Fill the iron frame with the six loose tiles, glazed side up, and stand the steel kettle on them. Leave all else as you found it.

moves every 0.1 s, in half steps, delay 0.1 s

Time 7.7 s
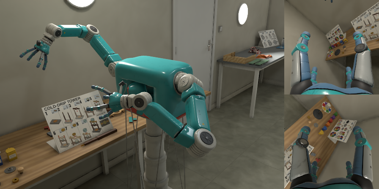C521 R348580592445574462434489574126t500427623i572500623m500572623r428500623e416554673 L450610502406514532533501595126t500573623i573500623m500427623r427500623e557641463

hold
hold
hold
hold
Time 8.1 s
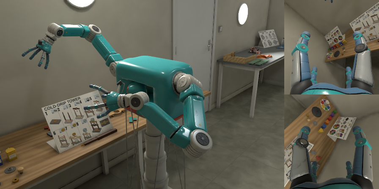C521 R349580599443574464437489577126t500427623i572500623m500572623r428500623e419554677 L448609505408514536537501593126t500573623i573500623m500427623r427500623e552641461

hold
hold
hold
hold
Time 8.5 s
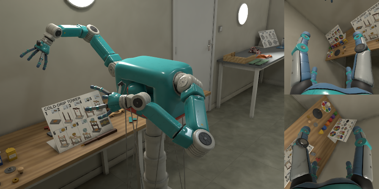C521 R348580595444574463435489576126t500427623i572500623m500572623r428500623e417554675 L449610503407514534534501594126t500573623i573500623m500427623r427500623e555641462

hold
hold
B503500500
B514500500
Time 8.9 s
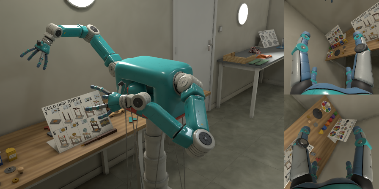C521 R349580595444574463435489576126t500427623i572500623m500572623r428500623e417554675 L449610503407514534534501594126t500573623i573500623m500427623r427500623e555641462

B528500506
B538500503
B540497487
B533497490
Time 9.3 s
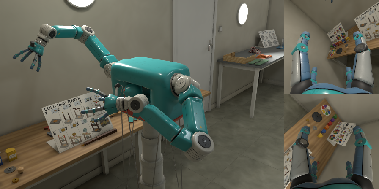C521 R341580583445574462434489574126t500427623i572500623m500572623r428500623e408554665 L444610493406514532532501595126t500573623i573500623m500427623r427500623e550641455

B518496497
hold
hold
hold
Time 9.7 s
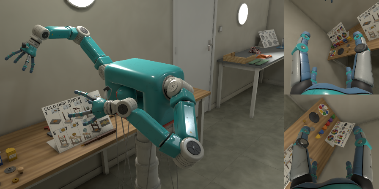C521 R335580581444574463436489576126t500427623i572500623m500572623r428500623e404554661 L436610489407514534535501594126t500573623i573500623m500427623r427500623e541641448

hold
hold
hold
hold
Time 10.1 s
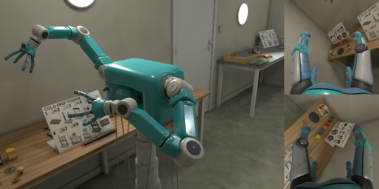C521 R335580580444574463435489576126t500427623i572500623m500572623r428500623e403554660 L435610489407514534534501594126t500573623i573500623m500427623r427500623e541641448

hold
hold
R498526520489520487500t500506500i494500500m500494500r506500500 B500500500
R497552542478538474500t500512500i488500500m500488500r512500500
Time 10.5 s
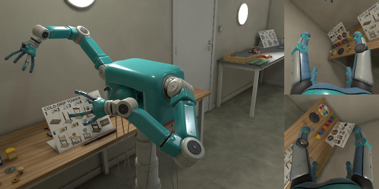C521 R335580580444574463435489575126t500427623i572500623m500572623r428500623e403554660 L435610489407514534534501594126t500573623i573500623m500427623r427500623e541641448

R494562552474544469500t500511500i489500500m500489500r511500500
R495562550476546470500t500509499i490500499m500490499r510500499
R496562546477548471500t500506500i491500500m500491500r509500500e506518522
R496562546479550472500t500505500i496500500m500496500r504500500
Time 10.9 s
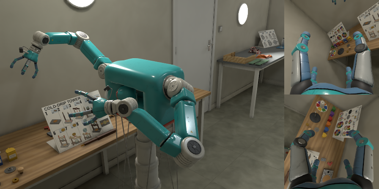C521 R333593590450580466463516591107t500440623i560500624m500560623r440500623e400564668 L435610489407514534534501594126t500573623i573500623m500427623r427500623e541641448

R497562549479550472500i499500500m500499500r501500500
R496562551479550472500t500504501i486500500m500486500r514500500
R495562550481550473500t500498500i498500500m500498500r502500500
R496560548483550474500t500502500i495500500m500495500r505500500
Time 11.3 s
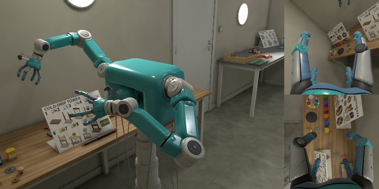C521 R332608601456585470505535594095t500445624i553500624m500553623r447500623e405561669 L436609489407514534534501594126t500573623i573500623m500427623r427500623e541641448

R496560548484552475500i505500499m500505499r495500499
R495562550484552475500
R495562550486552476500i503500500m500503500r497500500
R496560548488554477500
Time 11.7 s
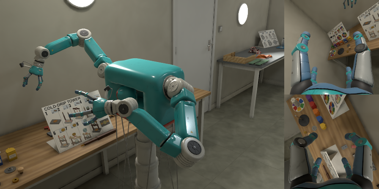C521 R331622611463590475547541578092t500447624i552500623m500552623r448500623e406560669 L436610489407514534534501594126t500573623i573500623m500427623r427500623e541641448

R496562548487554479500
R495562550489554480500
R496560548490556478500
R495560550491556479500
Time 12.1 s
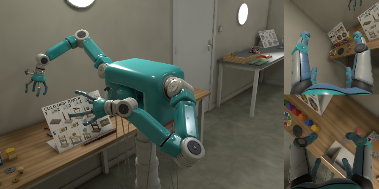C521 R330636622470593480581536547093t500447624i553500623m500553623r447500623e404562668 L436610489407514534534501594126t500573623i573500623m500427623r427500623e541641448

R495562550492556482500
R496562548494556483500
R496562548494558483500
R496560548494556483500
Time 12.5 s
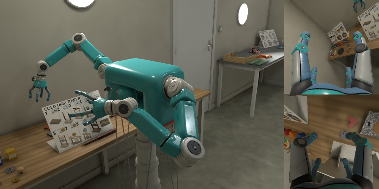C521 R328651633478596485597523505093t500447624i553500623m500553623r447500623e399567669 L436610489407514534534501594126t500573623i573500623m500427623r427500623e541641448

R496562548496558484500
R496562548498558483500
R495562550500558484500
R496562548501558487500
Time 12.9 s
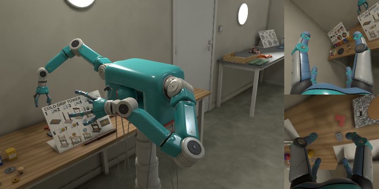C521 R327665643486598490592509462093t500447624i553500623m500553623r447500623e394577670 L436610489407514534534501594126t500573623i573500623m500427623r427500623e541641448

R496564544502558488500
R496564539502558488500
R498568529501558489500
R500574521503554490500
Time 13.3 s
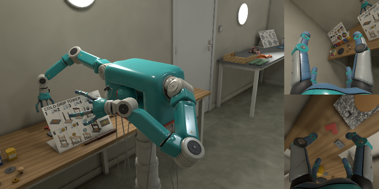C521 R326679653493600495567501426093t500447624i553500623m500553623r447500623e390590672 L436610489407514534534501594126t500573623i573500623m500427623r427500623e541641448

R499572511505544491500
R500562504506534494500
R502544501504524498500
R503528499501514498500
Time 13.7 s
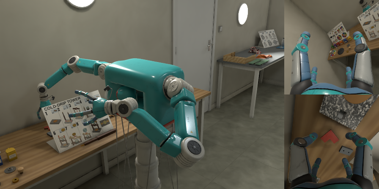C521 R325695656499600499538500407093t500447624i553500623m500553623r447500623e387605670 L435610489407514534534501594126t500573623i573500623m500427623r427500623e541641448

R500512500
R500502500
hold
hold
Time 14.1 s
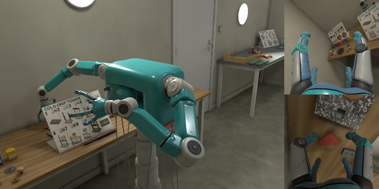C521 R325699656500600500532500405093t500447624i553500623m500553623r447500623e386609669 L435610489407514534534501594126t500573623i573500623m500427623r427500623e541641448

hold
hold
R502496501
R501494503
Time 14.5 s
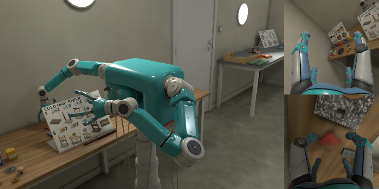C521 R325699656500600500532500405093t500447624i553500623m500553623r447500623e386609669 L436610489407514534534501594126t500573623i573500623m500427623r427500623e541641448

hold
hold
hold
Rt500521500i483500500m500501500r499500500
